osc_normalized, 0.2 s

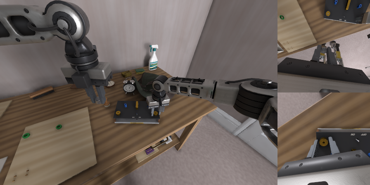R 497 -51 852, 0 0 -100, -32 95 0, 34. L 346 167 1087, 0 0 -100, 0 -100 0, 20. Base. Head 6 40. Camera 125 9 1314, 76 8 -64, 10 -99 0

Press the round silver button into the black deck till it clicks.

[0.001, 0.001, -0.003, 0.000, 0.000, 0.037, 1.00, 0.000, 0.000, 0.000, 0.000, 0.000, 0.000, 1.00, 0.000, 0.000, 0.000, 0.000, 0.000]
